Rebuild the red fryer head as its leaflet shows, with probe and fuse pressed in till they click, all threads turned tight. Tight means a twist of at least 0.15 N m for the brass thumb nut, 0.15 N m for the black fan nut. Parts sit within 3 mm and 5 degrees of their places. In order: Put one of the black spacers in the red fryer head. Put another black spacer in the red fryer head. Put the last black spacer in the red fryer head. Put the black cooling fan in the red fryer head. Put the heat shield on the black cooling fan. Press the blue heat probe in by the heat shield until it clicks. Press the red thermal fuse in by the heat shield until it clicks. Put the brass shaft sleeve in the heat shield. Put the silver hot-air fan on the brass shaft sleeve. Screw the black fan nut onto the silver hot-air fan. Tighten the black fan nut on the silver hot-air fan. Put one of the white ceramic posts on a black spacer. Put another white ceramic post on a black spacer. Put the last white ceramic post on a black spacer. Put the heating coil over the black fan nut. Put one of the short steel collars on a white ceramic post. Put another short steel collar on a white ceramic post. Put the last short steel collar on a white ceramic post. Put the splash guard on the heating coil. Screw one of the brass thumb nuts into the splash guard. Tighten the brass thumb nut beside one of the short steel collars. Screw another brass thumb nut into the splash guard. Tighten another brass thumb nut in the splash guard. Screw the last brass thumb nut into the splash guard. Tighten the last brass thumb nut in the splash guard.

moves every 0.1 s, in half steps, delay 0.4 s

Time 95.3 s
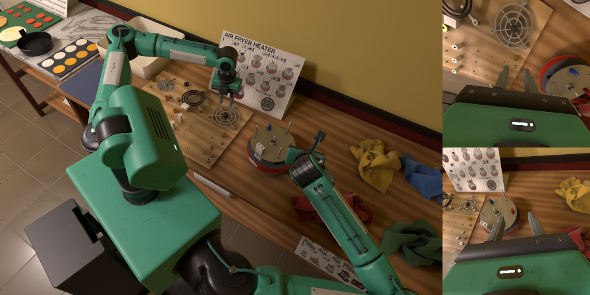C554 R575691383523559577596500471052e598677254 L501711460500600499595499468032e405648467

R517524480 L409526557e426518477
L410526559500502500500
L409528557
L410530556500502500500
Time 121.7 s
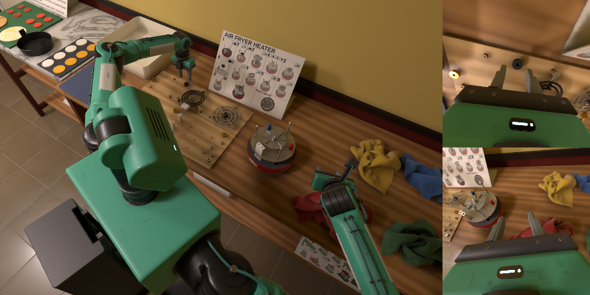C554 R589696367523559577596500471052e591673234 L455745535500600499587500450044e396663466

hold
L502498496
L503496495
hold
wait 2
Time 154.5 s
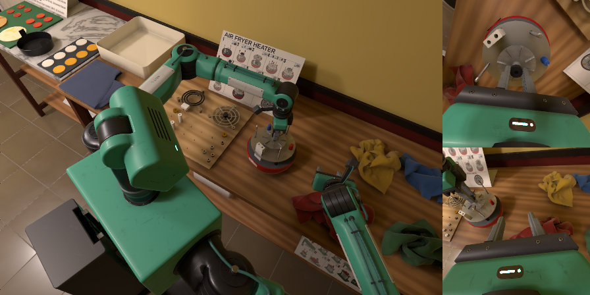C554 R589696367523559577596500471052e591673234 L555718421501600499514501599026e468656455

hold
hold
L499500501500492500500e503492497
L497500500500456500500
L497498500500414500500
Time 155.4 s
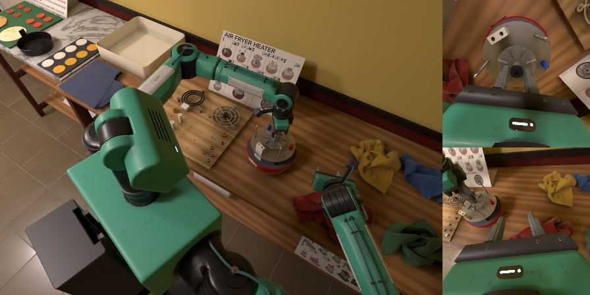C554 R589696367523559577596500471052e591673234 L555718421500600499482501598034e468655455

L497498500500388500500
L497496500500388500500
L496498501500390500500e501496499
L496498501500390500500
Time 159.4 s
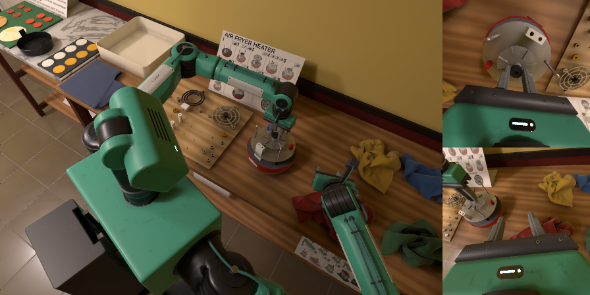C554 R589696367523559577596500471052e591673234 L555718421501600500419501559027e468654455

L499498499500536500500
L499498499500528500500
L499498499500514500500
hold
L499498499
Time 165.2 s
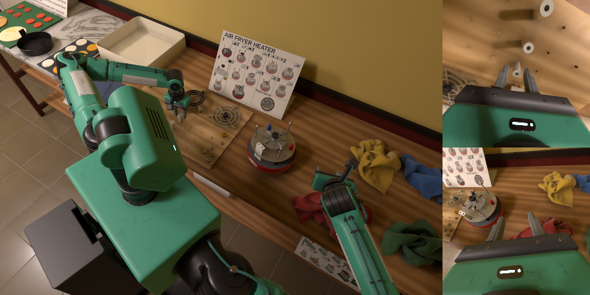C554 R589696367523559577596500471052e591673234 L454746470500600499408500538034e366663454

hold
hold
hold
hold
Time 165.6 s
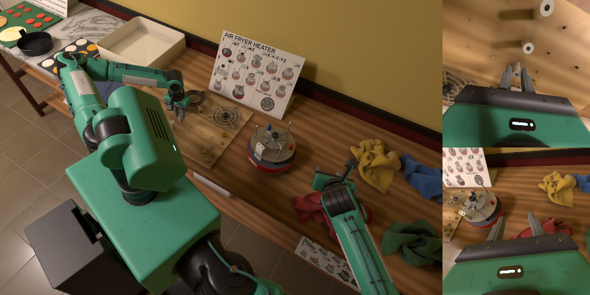C554 R589696367523559577596500471052e591673234 L453746470500600499408500538017e366663454

L501472499
L506448498
L523438490e515486511
L545440484e534486523
L569440479e556488533
L585444472e576488537
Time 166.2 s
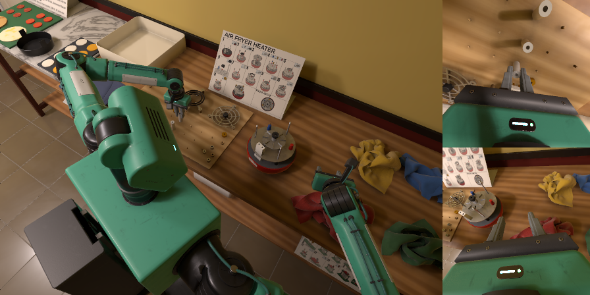C554 R589696367523559577596500471052e591673234 L454741470500600499407500538016e365663454

L592446469e586484539
L592448469e591484536
L592452469e593484532
L594456467e598482528
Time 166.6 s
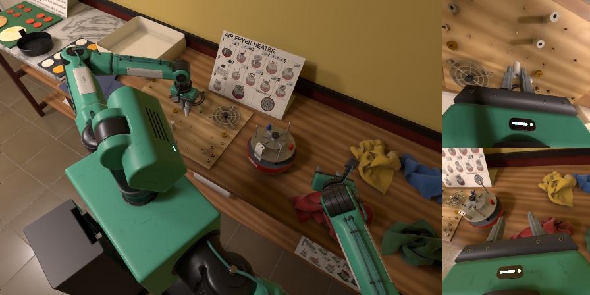C554 R589696367523559577596500471052e592673234 L467729466500600500408500538016e375660459

L597458467e601480523
L597458467e604482517
L597458467e601480512
L597460467e602478506
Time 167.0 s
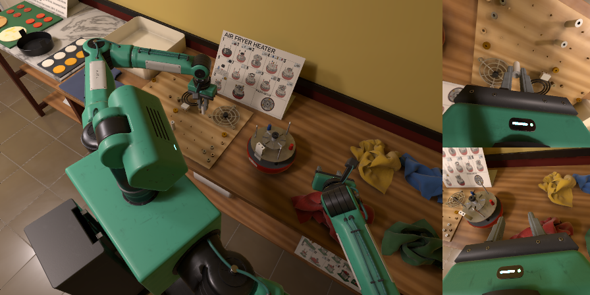C554 R589696367523559577596500471052e591672234 L487719460500600500407500538016e394656466

L597462467e602480500
L597462467e602482495
L597464467e603486489
L597466467e604482482
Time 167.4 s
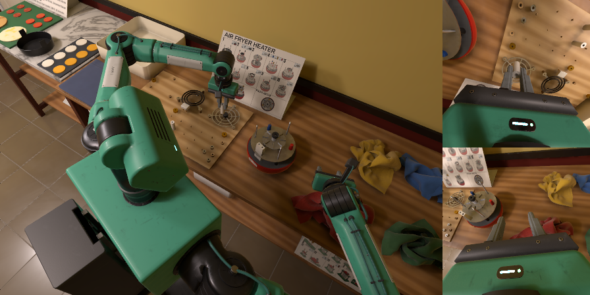C554 R589696367523559577596500471052e592673234 L508711453499600499408500538016e416651468

L598468469
L598470469
L598472469
L598474466e602488458
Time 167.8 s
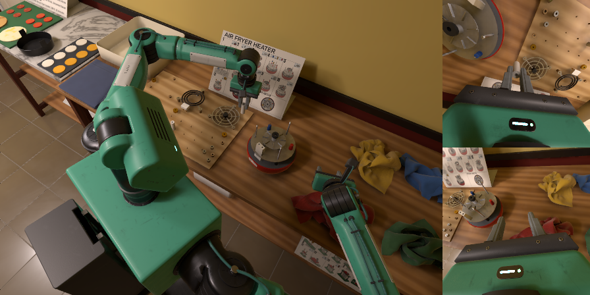C554 R589696367523559577596500471052e591673234 L529704446499600499408500538016e437647466

L598478466e599490452
L595484469e599492446
L581494474
L562506480
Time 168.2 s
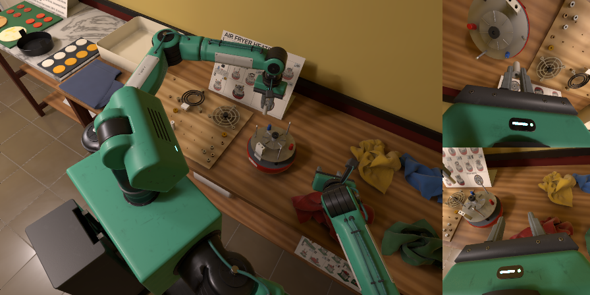C554 R589696367523559577596500471052e591673234 L550698439499600499408500538016e459645459

L536520489
L513528497
L500522500
hold
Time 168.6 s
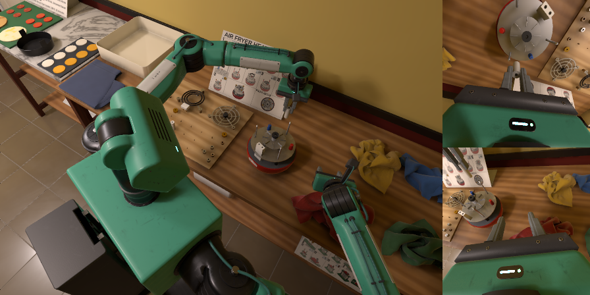C554 R589696367523559577596500471052e591673234 L568697433499600499408499538016e476644449

hold
hold
hold
L496498501
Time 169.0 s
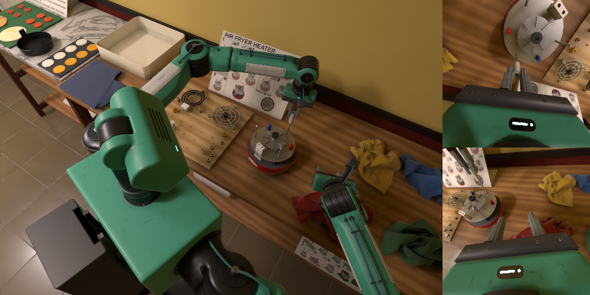C554 R589696367523559577596500471052e592673234 L570701433500600499408500538016e478647448

L494498502
L493498501
hold
L496498501
hold
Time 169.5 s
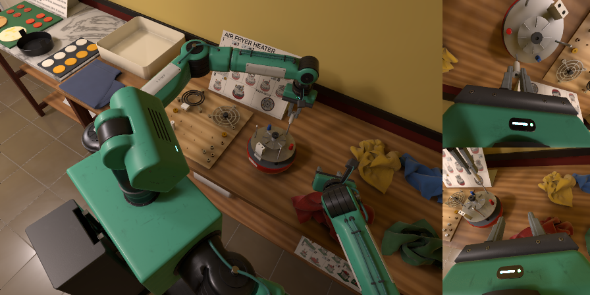C554 R589696367523559577596500471052e591673234 L570701433500600500408500538016e478647448

hold
L497502500
L499506499499500499500
L499510499
L497510500
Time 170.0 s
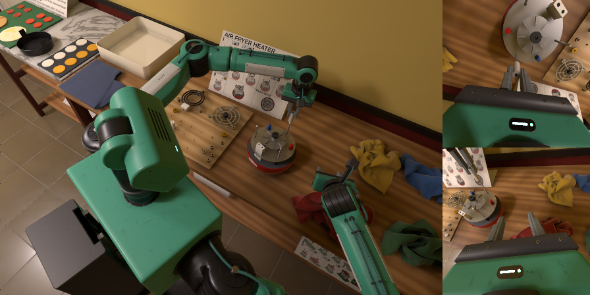C554 R589696367523559577596500471052e591673234 L570701433500600500408500538016e477647448

hold
hold
hold
L497528500
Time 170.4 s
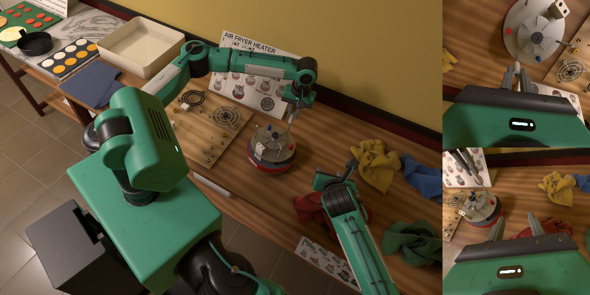C554 R589696367523559577596500471052e591673234 L570703433500600499408501538016e477648448

L497560500e507530499
L496576501e507534499
L496570501
L497552500
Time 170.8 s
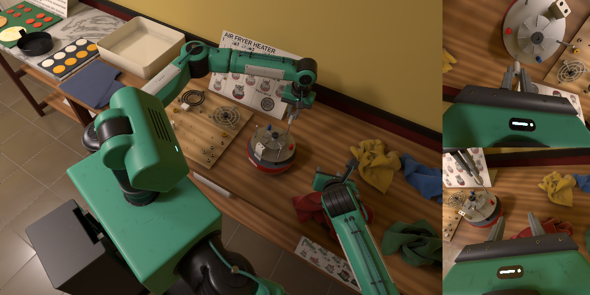C554 R589696367523559577596500471052e591673234 L570705433500600499408501538016e477649448

L497532500
L497514500
hold
hold
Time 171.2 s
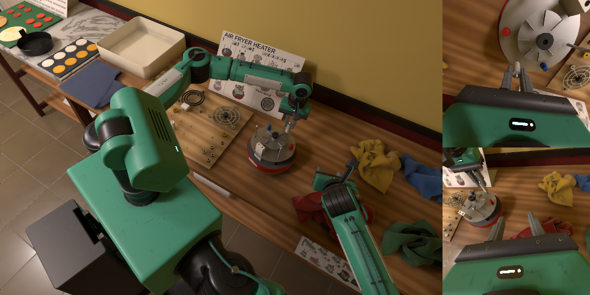C554 R589696367523559577596500471052e591673234 L570720433500600499408500538016e478656449

L496500501500500500514
hold
L497500500
hold
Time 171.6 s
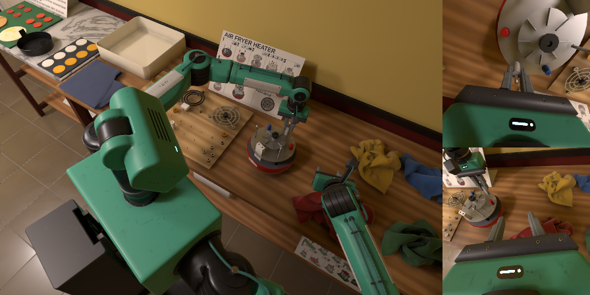C554 R589696367523559577596500471052e591673234 L570722433500600499408501538016e478657449

hold
hold
L497462500
L496428501
L490418501500496500500e499458499
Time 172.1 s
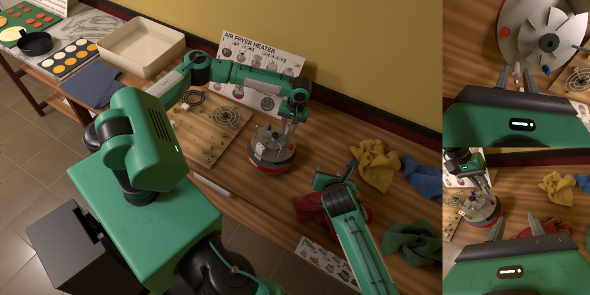C554 R589696367523559577596500471052e591673234 L570722433500600499408501538030e478657449

L482434500500494500500
L460454506500488500500
L433474514499482501500
L407488521500476500500
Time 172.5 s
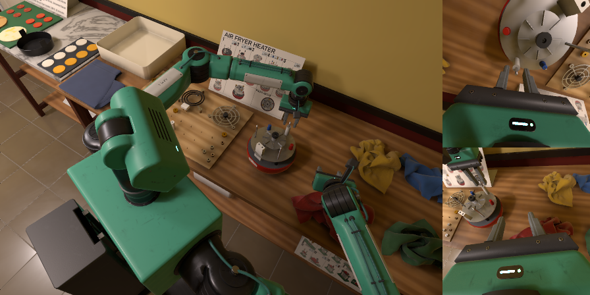C554 R589696367523559577596500471052e591673234 L570711433500600499407501537030e477652449

L392496523500474500500e407494548
L387504520500472500500e403494544
L387508520499472501504e400500538
L387512520499472501500e400506532
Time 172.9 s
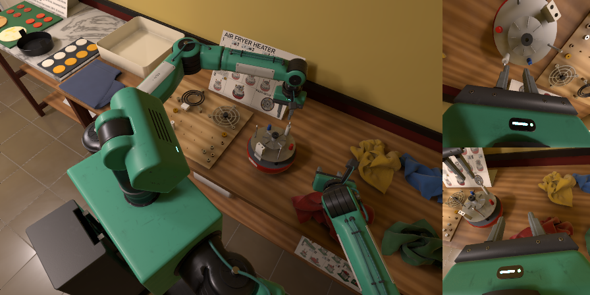C554 R589696367523559577596500471052e592673234 L557705436500600499403500526030e466648456

L388514522499472501500e396510528
L387516523499472501500e395508521
L387518523499470501500
L388520522500470500500
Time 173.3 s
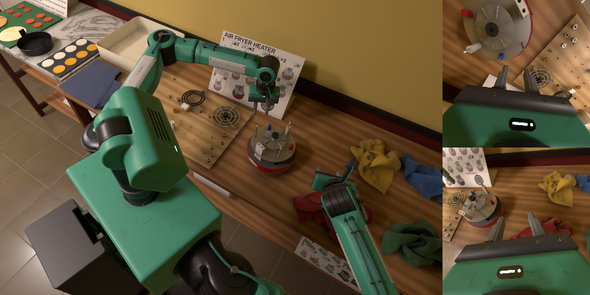C554 R589696367523559577596500471052e591673234 L534706440501600499400501505034e444647465

L390520521501472501500
L388522519500472503500
L390524521499472501500e392514489
L390526521500472500500
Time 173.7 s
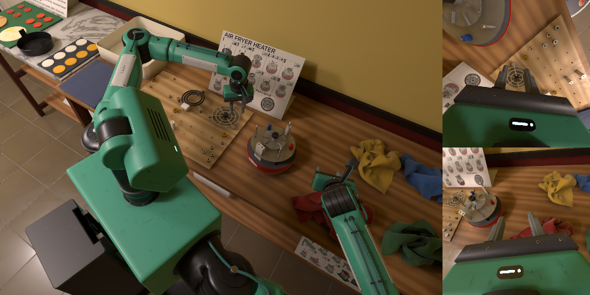C554 R589696367523559577596500471052e591673234 L511710445501600499401501484034e420650468

L391526522500472500500
L391528519499472501500
L393530521500472503500
L394534519501472501500
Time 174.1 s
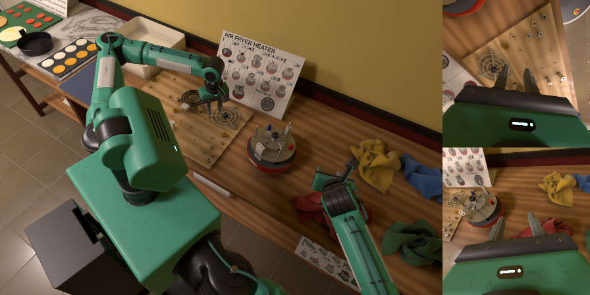C554 R589696367523559577596500471052e591673234 L488716450501600499407501464034e396653466

L396536518501472501500
L400540517500472500500
L410544516500474500500
L436546512500480500500
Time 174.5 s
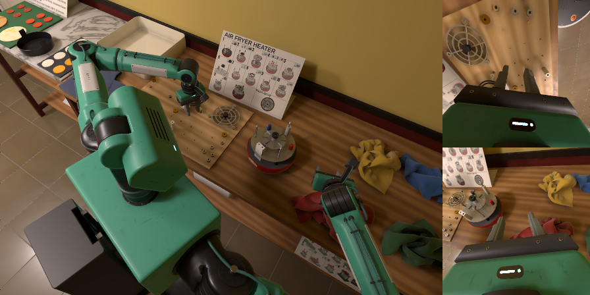C554 R589696367523559577596500471052e591673234 L465722455500600499416500445034e372658458

L463544506500486503500
L483528502
L494508500500498500500
L499498499
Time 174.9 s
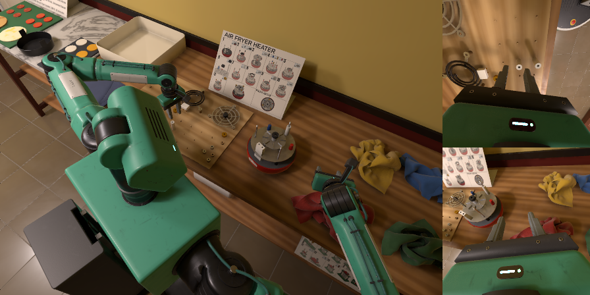C554 R588696367523559577596500471052e591673234 L447732458501600499428500431034e356661447

hold
hold
hold
L503498497
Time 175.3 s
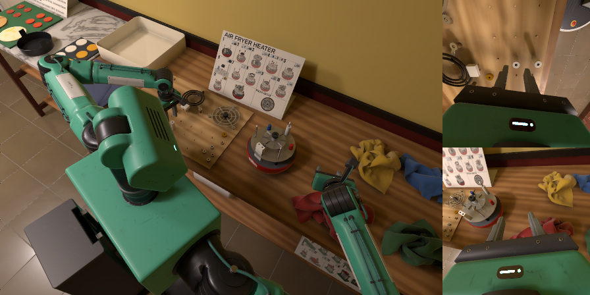C554 R589696367523559577596500471052e592673234 L445736459500600499430499429034e355661446

hold
hold
L500500497
hold
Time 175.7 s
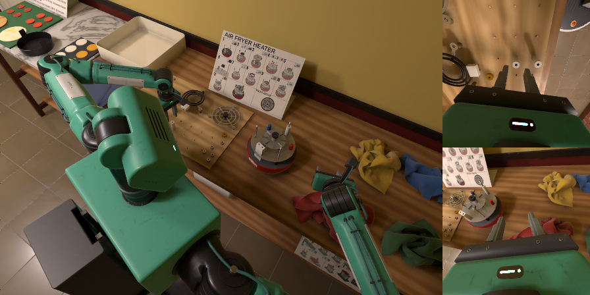C554 R589696367523559577596500471052e592673234 L445735459500600499430499429034e355661447

hold
L499516499
L499532499
L499536499
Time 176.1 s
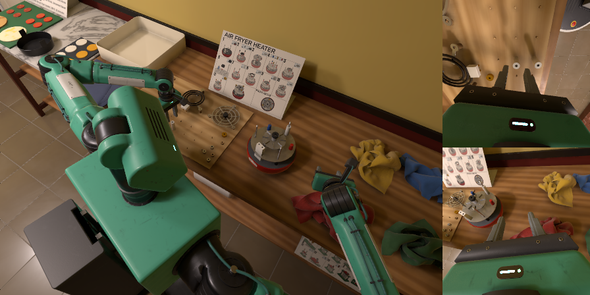C554 R589696367523559577596500471052e592673234 L446736459500600499430499429034e355661447

L499532499
L499528499
L499524496
L500514497
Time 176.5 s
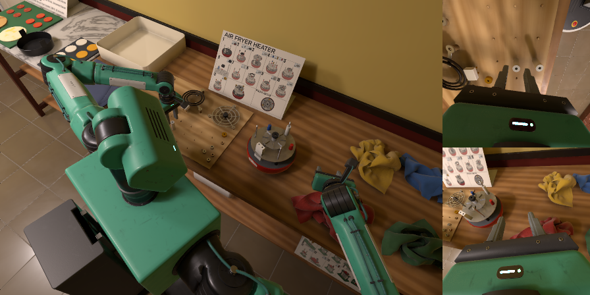C554 R589696367523559577596500471052e592673234 L446741459500600499430499429034e357662448

L499504499
hold
L499498499500500500466
hold
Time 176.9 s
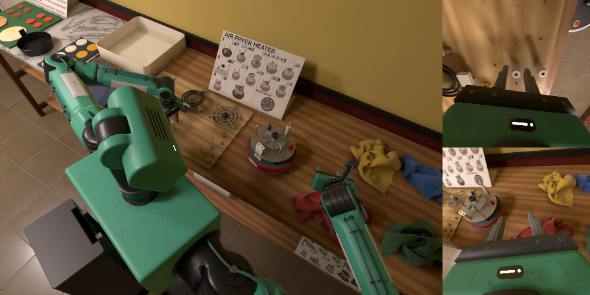C554 R589696367523559577596500471052e592673234 L446746458500600499430499429034e358662449

hold
hold
hold
hold
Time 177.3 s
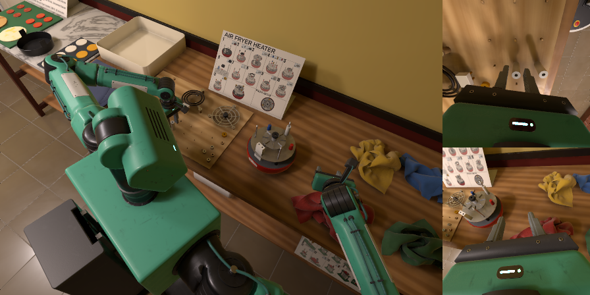C554 R589696367523559577596500471052e592673234 L446746459500600499430499429017e358662449

L500472497
L504448496
L520434490
L542432484
L564432478
Re501502501 L578436473e571482547
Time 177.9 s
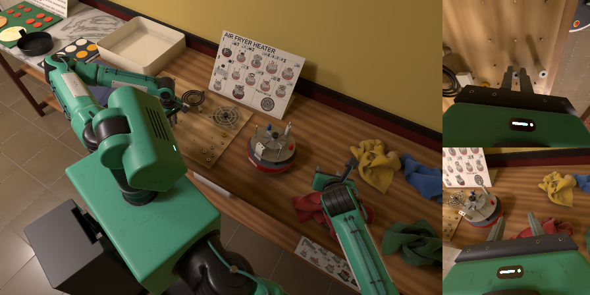C554 R589696367523559577596500471052e592673234 L446743459500600499430499429016e357662448

L587440471
L588442470
L588446467
L590448468
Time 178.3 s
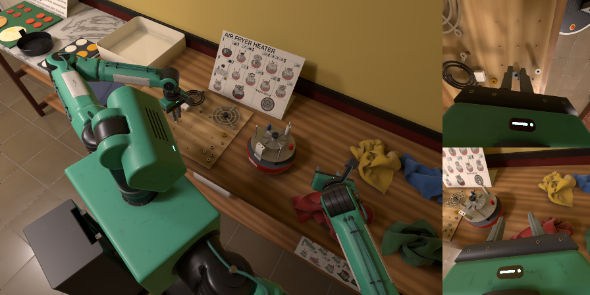C554 R589696367523559577596500471052e592673234 L456729455500600499430499429016e366660454

L592450469
L592452469e606468526
L592454469e608466519
L591456467e605470513
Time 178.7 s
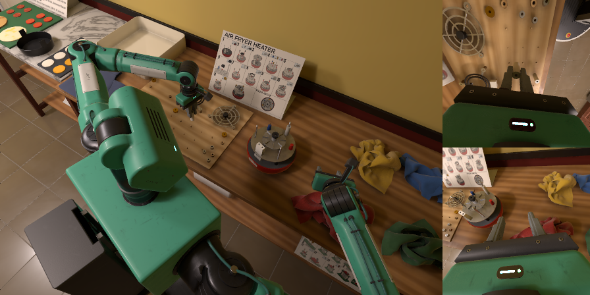C554 R589696367523559577596500471052e592673234 L475718449500600499430499429016e386655463

L593458466e606474508
L594460467e603476502
L595462469e605478495
L595464469e605480489
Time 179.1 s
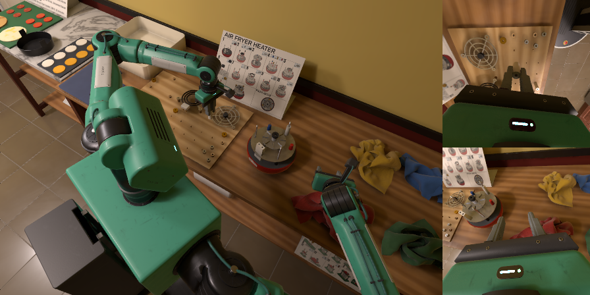C554 R589696367523559577596500471052e592673234 L495708443499600499430499429016e408648468

L595470466e606482483
L594478467e597486480
L580490472499500499500e583494479
L559504479e565502483
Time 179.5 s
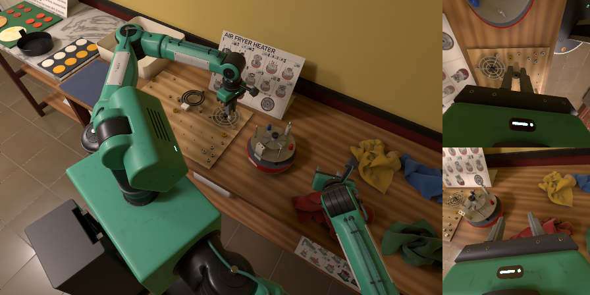C554 R589696367523559577596500471052e592673234 L515700436499600499430499429016e430643467

L533520489
L512528495
L499520499
hold
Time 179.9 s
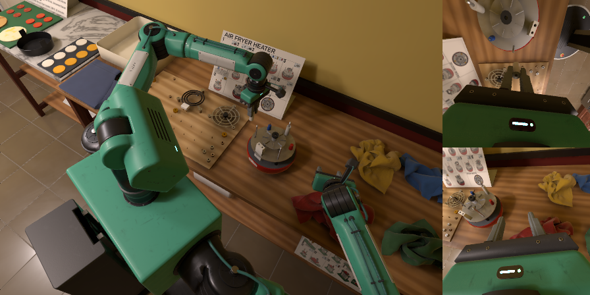C554 R589696367523559577596500471052e591673234 L534697429499600498430498429016e448641462

hold
hold
hold
hold
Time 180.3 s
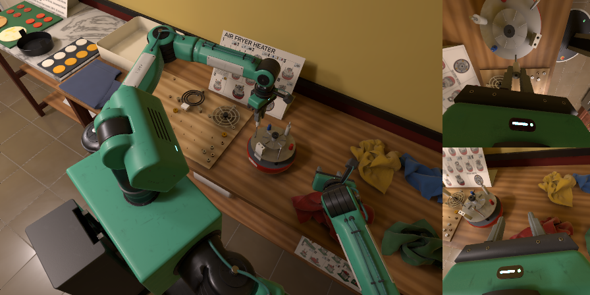C554 R589696367523559577596500471052e591673234 L537701428500600498430499429016e450643462

L496498501
L494498502
hold
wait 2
L497504500501500499500
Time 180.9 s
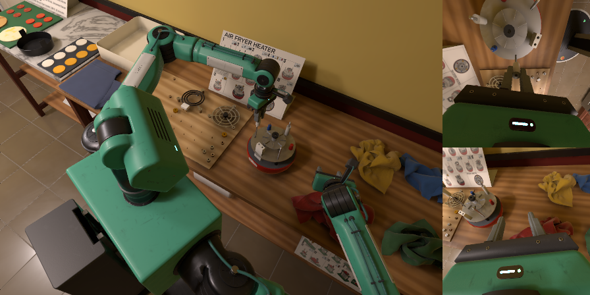C554 R589696367523559577596500471052e591673234 L537701428500600498430499429016e449643462

L496508498
L496512498
L497512500
hold
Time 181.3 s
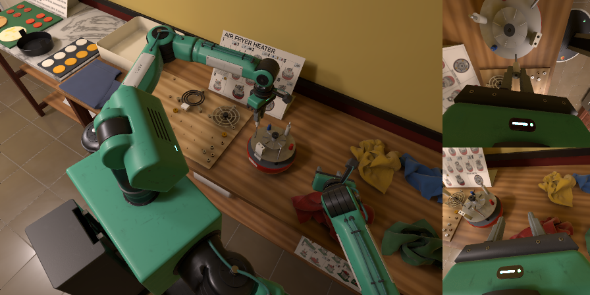C554 R589696367523559577596500471052e591673234 L537701429500600499430499429016e449644462

hold
hold
hold
L497530500
